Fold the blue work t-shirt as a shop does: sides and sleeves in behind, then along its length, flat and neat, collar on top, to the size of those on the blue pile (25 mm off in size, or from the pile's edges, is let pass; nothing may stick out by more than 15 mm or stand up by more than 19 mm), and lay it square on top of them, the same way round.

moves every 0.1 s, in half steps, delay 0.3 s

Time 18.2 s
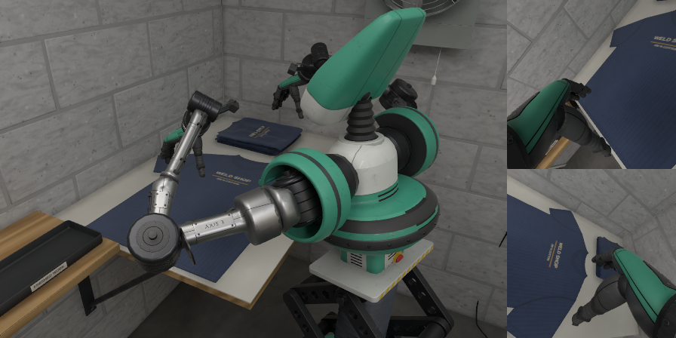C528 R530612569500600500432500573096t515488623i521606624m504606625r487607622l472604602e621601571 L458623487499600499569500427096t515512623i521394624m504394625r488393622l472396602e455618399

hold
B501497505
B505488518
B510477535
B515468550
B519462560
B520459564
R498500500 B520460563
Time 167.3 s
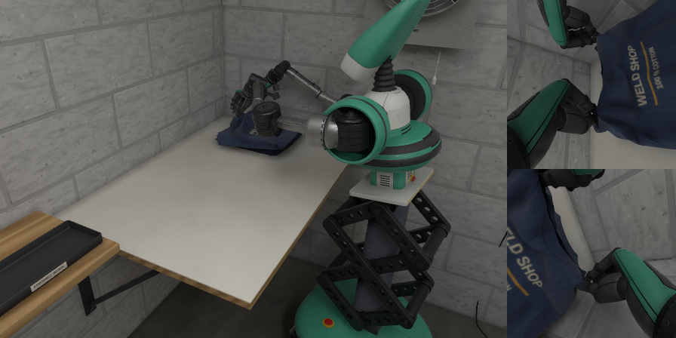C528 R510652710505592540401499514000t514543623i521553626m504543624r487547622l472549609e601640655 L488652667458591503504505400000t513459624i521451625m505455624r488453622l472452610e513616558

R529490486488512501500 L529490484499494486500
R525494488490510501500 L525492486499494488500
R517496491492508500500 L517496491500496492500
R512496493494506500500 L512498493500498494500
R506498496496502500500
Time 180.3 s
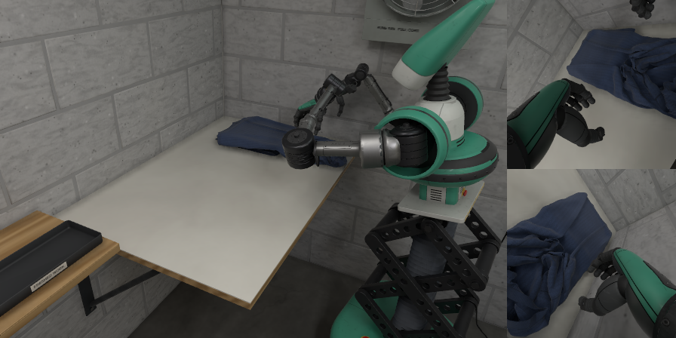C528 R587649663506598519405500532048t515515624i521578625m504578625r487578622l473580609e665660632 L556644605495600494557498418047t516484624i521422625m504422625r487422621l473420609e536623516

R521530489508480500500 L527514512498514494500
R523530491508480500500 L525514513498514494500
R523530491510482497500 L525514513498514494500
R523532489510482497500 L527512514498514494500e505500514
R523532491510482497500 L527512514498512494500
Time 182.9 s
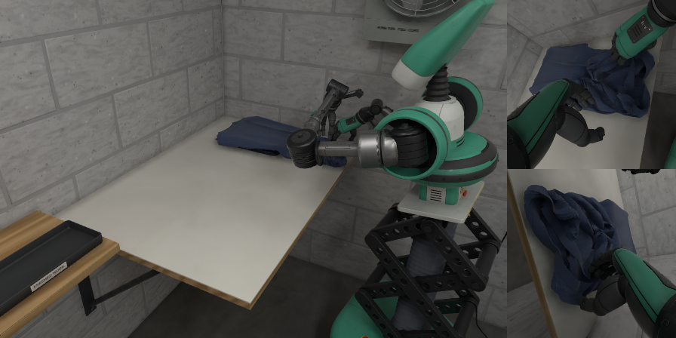C528 R601681657497591540400500491048t515515624i521578625m504578625r487578622l473580609e697669614 L573653614504599487530486405047t516484624i521422625m504422625r487422621l473420609e540627525

Rt500503500i500498500m500498500r500497500l500497500
Rt500505500i500495500m500495500r500495500l500495500
Rt500505500r500495500l500495500
Rt500504500i500496500m500495500r500495500l500495500
Rt500504500i500496500m500495500r500495500l500495500
Rt500504500i500496500m500495500r500494500l500495500
Rt500504500i500496500m500495500r500494500l500495500
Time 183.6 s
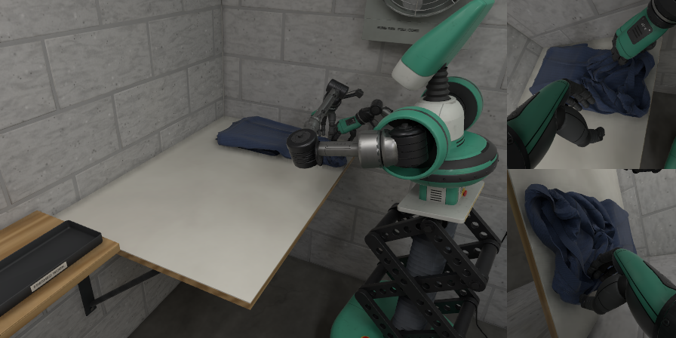C528 R601681658496591541400500491039t515520624i521574625m504573625r487574622l472575609e697669613 L573653614504599487530486405047t516484624i521422625m504422625r487422621l473420609e540627525

Rt500504500i500496500m500495500r500494500l500495500
Rt500504500i500496500m500495500r500494500l500495500
Rt500504500i500496500m500495500r500494500l500495500
Rt500504500i500496500m500495500r500494500l500495500
Rt500504500i500496500m500495500r500494500l500495500
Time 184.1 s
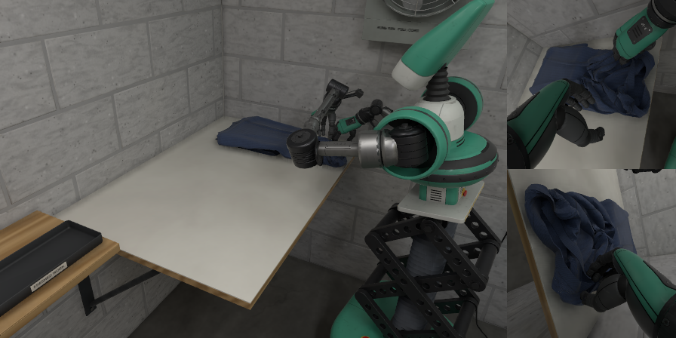C528 R601681658496591541400500491027t515525624i521568625m504566625r487565622l472568609e697669613 L573653614504599487530486405047t516484624i521422625m504422625r487422621l473420609e540627525

Rt500504500i500496500m500495500r500494500l500495500
Rt500505500i500496500m500495500r500494500l500495500
Rt500505500i500496500m500495500r500494500l500495500
Rt500505500i500496500m500495500r500494500l500495500
Rt500505500i500496500m500495500r500494499l500495500
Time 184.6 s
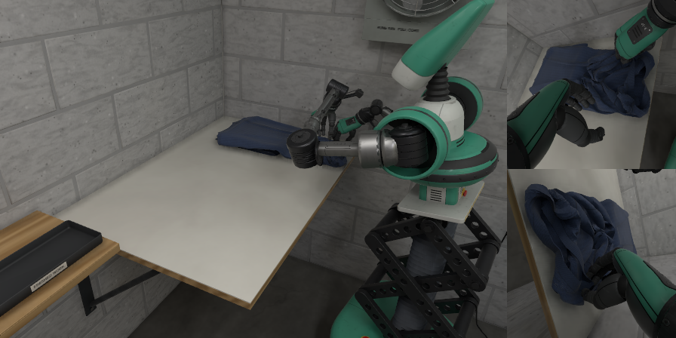C528 R601681658496591541400500491014t515531624i521562625m504558625r487556622l472560609e697669613 L573653614504599487530486405047t516484624i521422625m504422625r487422621l473420609e540627525

Rt499505500i500496500m500495500l501495500
Rt499505500i500495500m500495500l501494500
Rt500506500i500495500m500495500
Rt500507500i500495500
Ri500494499
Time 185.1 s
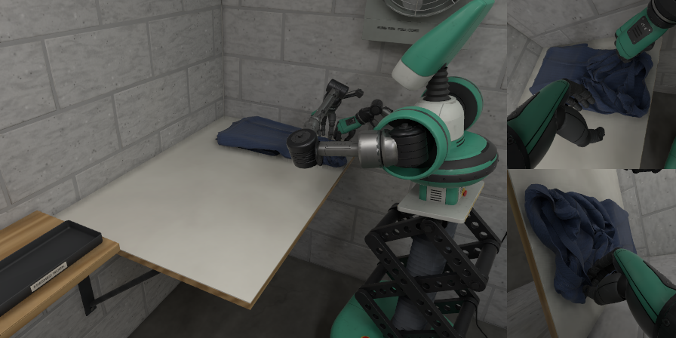C528 R601681658496591541400500491002t515537625i521556625m504551626r487547621l472552609e697669613 L573653614504599487530486405047t516484624i521422625m504422625r487422621l473420609e540627525

Rt500504498i500493498
Rt501514495i499493497m501494496
Rt503530487i498485494m501489494
Rt505544477i497479490m502486492
Rt506547474i498476488m502485491
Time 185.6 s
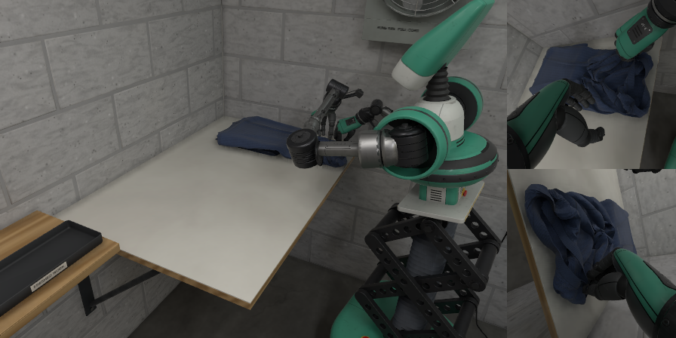C528 R601681658496591541400500491000t515536626i522552626m503551628r487547621l473549609e697669613 L573653614504599487530486405047t516484624i521422625m504422625r487422621l473420609e540627525

Rt506541475m503488493
Rt507537477m502492495
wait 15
R504494498498502500500
R508488496498504498500
R511480491496506496500
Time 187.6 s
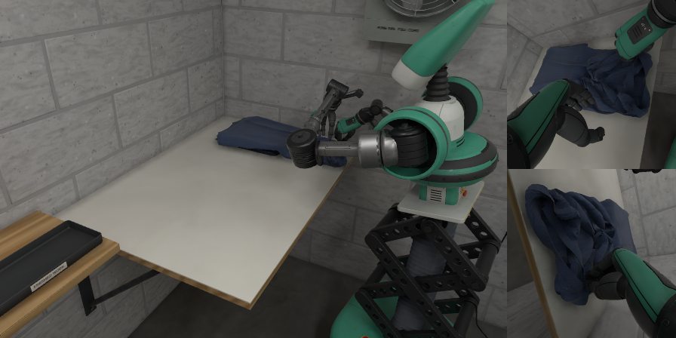C528 R601681658497591541400500491000t514547623i521554627m504543623r487547621l473549609e697669613 L573653614504599487530486405047t516484624i521422625m504422625r487422621l473420609e540627525

R517474487496508494500e494500502
R523472485494510494500
R525476482492512494500
R527484482492512493500
R527490482494510492500
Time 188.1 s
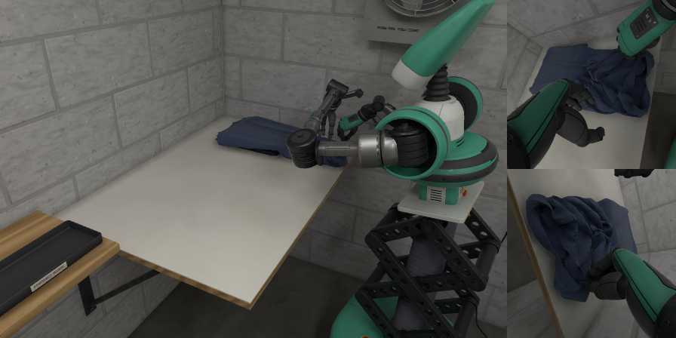C528 R605675655502593537400503497000t514547623i521554627m504543623r487547621l473549609e696669614 L573653614504599487530486405047t516484624i521422625m504422625r487422621l473420609e540627525

R531500480494510494500
R533506478494510496500
R535512478494510496500
R535518478492510494500
R531520480494508494500
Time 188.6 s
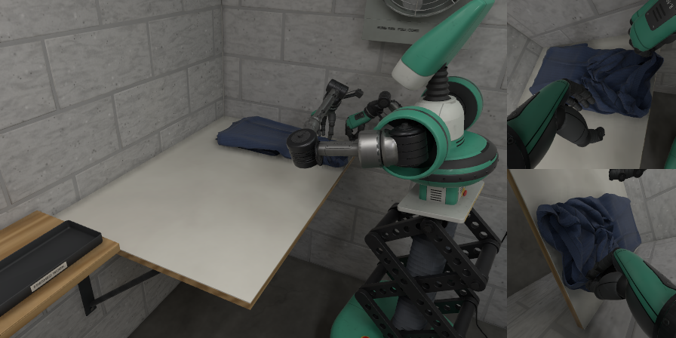C528 R612674650509595531400508506000t514547623i521555627m504543623r487547621l473549609e698669613 L573653614504599487530486406047t516484624i521422625m504422625r487422621l473420609e540627525

R527522482494508496500
R523524485494508496500
R519526487496506498500
R515528491498504498500
R514528493498504498500
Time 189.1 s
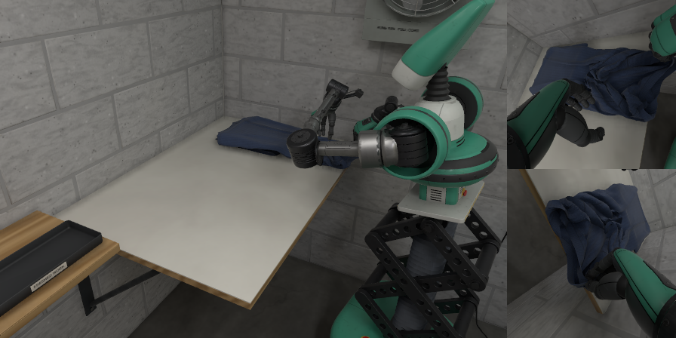C528 R621679644515596524402512513000t514547623i521555627m504543623r487547621l473549609e704670605 L573653614504599487530486406047t516484624i521422625m504422625r487422621l473420609e540627525

R508522496
R504516498
R502508498
hold
hold
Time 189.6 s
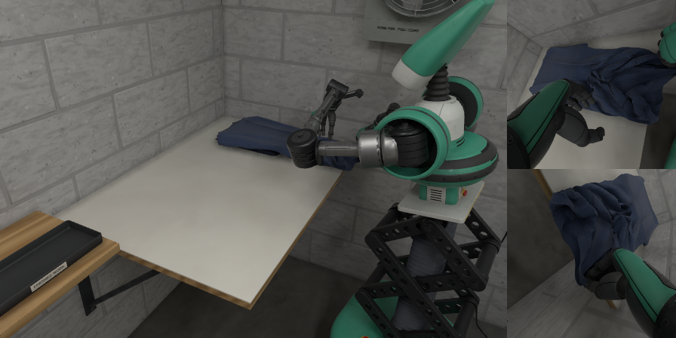C528 R624686642517596522402514517000t514547623i521555627m504543623r487547621l473549609e709670598 L573653614504599487530486406047t516484624i521422625m504422625r487422621l473420609e540627525

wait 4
R504500500498502498500t506534479i498475488m501493496r500501501l499501500
R506498500498502494500t504517490i499488494m500504500r499509502l499506501
R508498500498502494500t501488501i500509499m499523504r499521502l498519501
R508500500498502494500t500473501i499514498m499527503r500522500l500526500
R508500500498502494500t501469502i498520498m499531503r500519499l500518500
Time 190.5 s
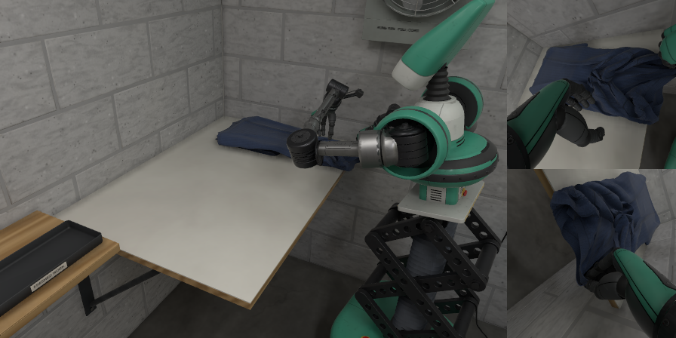C528 R625687642519596521403515517000t515547623i521555627m505544624r487548622l472549609e709669598 L573653614504599487530486405047t516484624i521422625m504422625r487422621l473420609e540627525

R508498500498502494500t501470500i498517498m501521498r501511499
R510500499498504494500t500489500i499511499m501514497r501506499l501505499e492502502
R510500503496504494500t500499501i500501501
R516500505494506492500i501497501l501504499
R524502507493510490500t500503500i501495501m500501500
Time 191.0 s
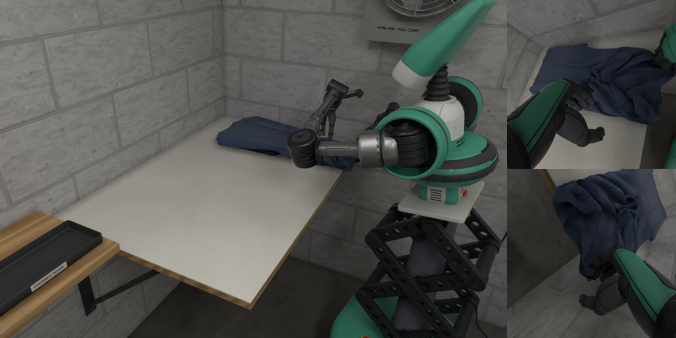C528 R628686642524595518404521519046t516516624i520577624m504577625r487574622l471573610e709669600 L573653614504599487530486405047t516484624i521422625m504422625r487422621l473420609e540627525

R529506508491512487500t500502500m500499501
R528506506491512487500i500496500m500497501
R526506502491512489500m500497502
R526510500493512490500m500496501
R524516499496510498500m500496501
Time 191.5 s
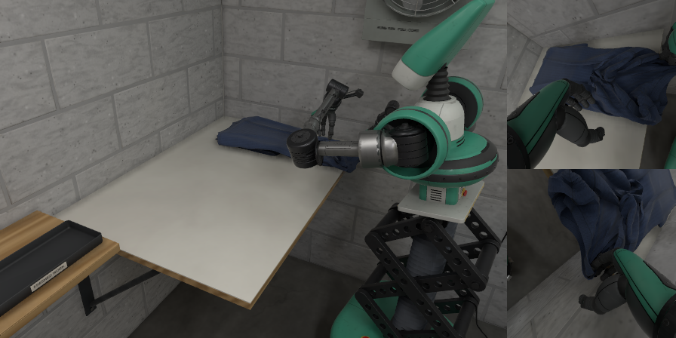C528 R634687643534594510408531524045t515518625i521576625m504581624r488576621l473578609e708669601 L573653614504599487530486405047t516484624i521422625m504422625r487422621l473420609e540627525

R524522497498506506500m500496500
R524532495501506510500
R524540495501506512500
R524548495501506512500
R522554495503506510500
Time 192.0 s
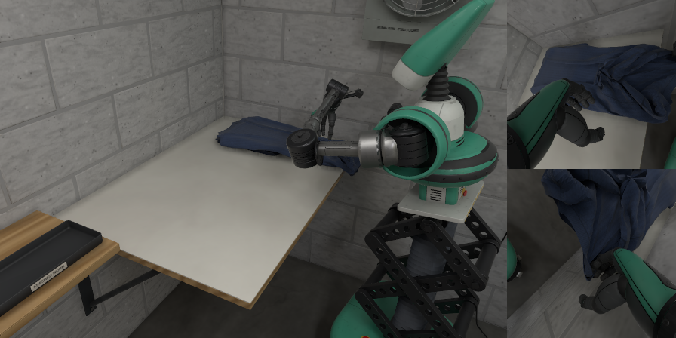C528 R640692643535593503411533531041t515519625i521574625m504575625r488576621l473578609e710669597 L573653614504599487530486405047t516484624i521422625m504422625r487422621l473420609e540627525

R518558493503506510500
R516554493501504510500i499500500
R512542493500504508500
R506528496
R502516496m499500500
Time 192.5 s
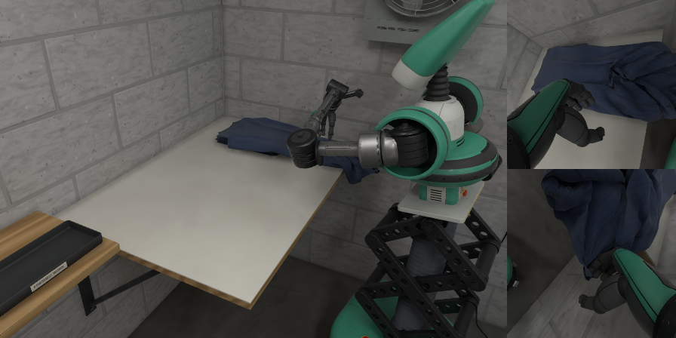C528 R646706641526597502410524537041t515519625i521574625m504574625r488576621l473578609e716667580 L573653614504599487530486406047t516484624i521422625m504422625r487422621l473420609e540627525

Ri501500500
R502500500
Rm500501500
hold
hold
Rm501501501
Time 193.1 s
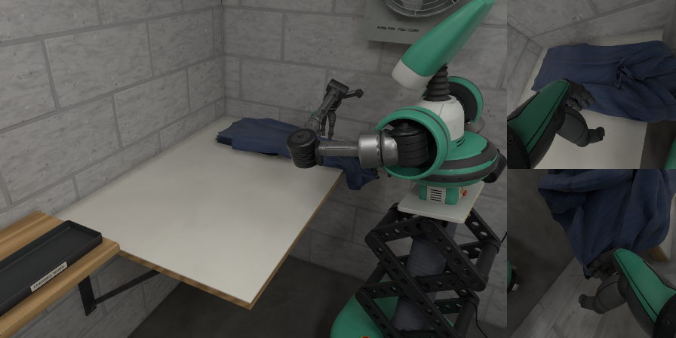C528 R647711640524597502410521538041t515519625i521575626m503574625r488576621l473578609e718666574 L573653614504599487530486405047t516484624i521422625m504422625r487422621l473420609e540627525

Ri499500500
Rm501500500
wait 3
R498494500i500499500
R496486500500500498500
R492476502500500496500i500499499
R488466503498498492500i500499499e488510529
R484456503497496490500e482512541
R482450503497496490500e481512553
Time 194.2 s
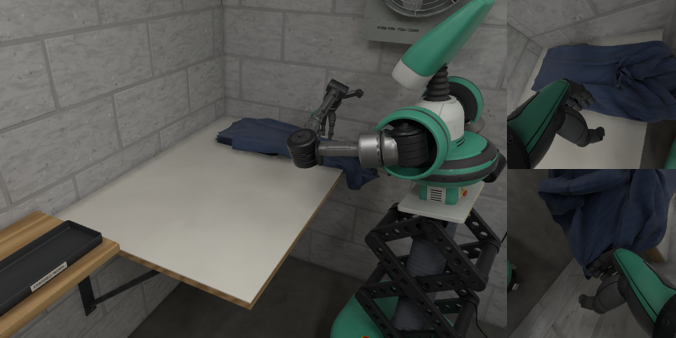C528 R647709640525597502410522538042t515519625i521575626m504575625r488576621l473578609e718666575 L573653614504599487530486405047t516484624i521422625m504422625r487422621l473420609e540627525

R482448505497498488500
R480446507497498488500i500500501
R476444507499498488500
R476446505499498488500e475492582
R476446505500498494500e493474585
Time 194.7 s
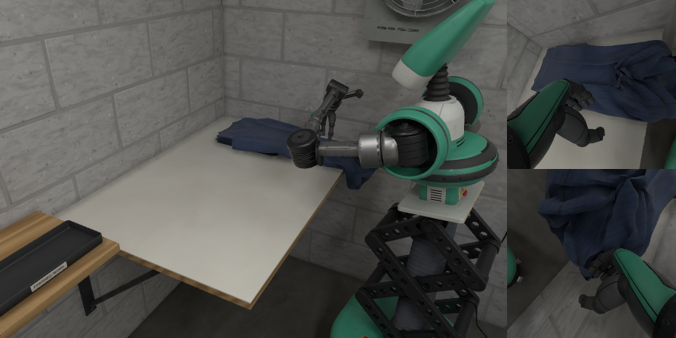C528 R642697641533594500412531535041t515519625i521574625m504575625r488576621l473578609e713669587 L573653614504599487530486406047t516484624i521422625m504422625r487422621l473420609e540627525

R476444507502498502500e505462580
R474440508502498506500e505458574
R472438508502498506500e502452572
R470440508504498508500e502444570
R500500502500500500500
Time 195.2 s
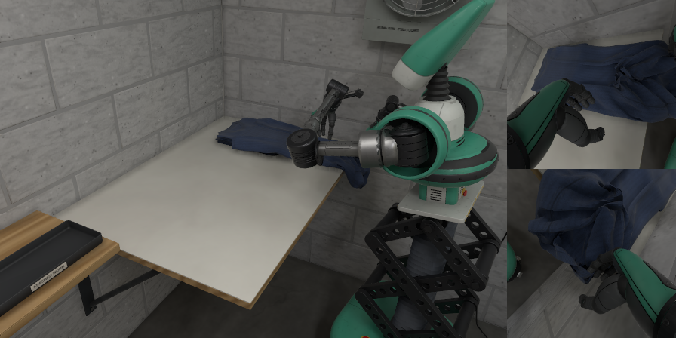C528 R635682643537593502412535533041t515519625i521575626m504575625r488576621l473578609e709665608 L573653614504599487530486406047t516484624i521422625m504422625r487422621l473420609e540627525

hold
hold
hold
hold
hold
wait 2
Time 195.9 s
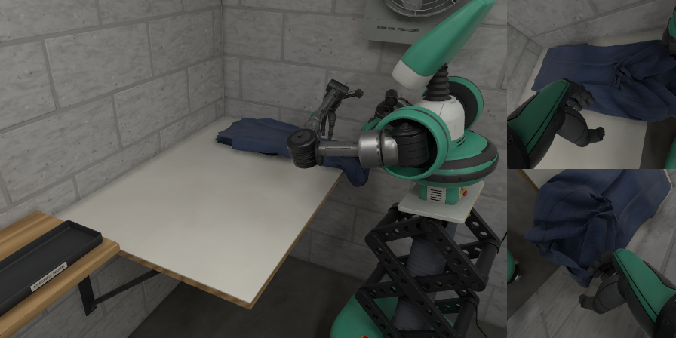C528 R633677643536593502412533533041t515519625i521575626m504575625r488576621l473578609e709661615 L573653613504599487530486405047t516484624i521422625m504422625r487422621l473420609e540627524

R500500502e451554459
Re430572444
R498498498e439554456
Re460532472
hold
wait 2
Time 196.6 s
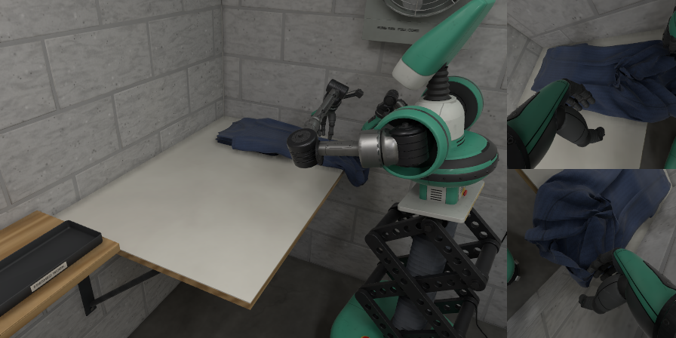C528 R633677644535593502412533533041t515519625i521575626m504575625r488576621l473578609e699671607 L573653614504599487530486406047t516484624i521422625m504422625r487422621l473420609e540627525

hold
Ri500515500m499490501
Ri499513501m499492502
Ri499512500m499491501
Ri500506500m500489499
